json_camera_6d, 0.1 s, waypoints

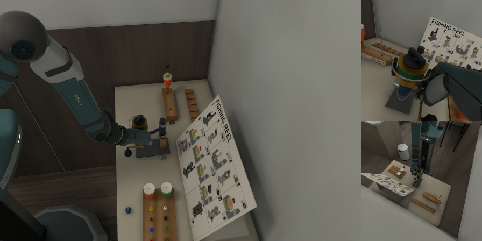R -148 82 1052, -4 33 94, 100 3 3, 1, tips 10 35 123, 16 59 126, 5 42 107. Base. Camera 973, 4 -63 -77
{"arm": {"position": [-0.148, 0.082, 1.052], "rotation": [0.023, -0.945, 0.327, 0.999, 0.035, 0.031], "gripper": 0.001, "thumb": [0.010, 0.035, 0.123], "index": [0.016, 0.059, 0.126], "middle": [0.005, 0.042, 0.107]}, "base": [0.000, 0.000, 0.000]}

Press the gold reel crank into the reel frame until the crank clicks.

{"arm": {"position": [-0.146, 0.089, 1.049], "rotation": [0.022, -0.939, 0.344, 0.999, 0.033, 0.026], "gripper": 0.000, "thumb": [0.023, 0.077, 0.099], "index": [0.026, 0.014, 0.096], "middle": [0.005, 0.040, 0.106]}, "base": [0.000, 0.000, 0.004]}
